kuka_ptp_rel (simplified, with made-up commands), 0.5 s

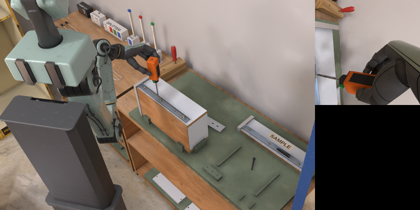R joints -15 10 135 -50 -106 -28, 508 -73 1191, -9 -70 -70, 99 -10 -3, 35, tips 22 28 149, 27 83 150, 6 82 150, -16 82 145. Torso joints 794. Base. Camera -665 -580 2252, 64 28 -71, 27 -95 -13

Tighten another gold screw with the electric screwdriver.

PTP_REL {A1 0.74, A2 -0.64, A3 0.46, A4 -0.35, A5 -0.08, A6 0.43}
GRIP(20.2)
SET_thumb({thumb_x -1.3, thumb_y 0.0, thumb_z 0.0})
SET_index({index_x 0.3, index_y -1.0, index_z 0.0})
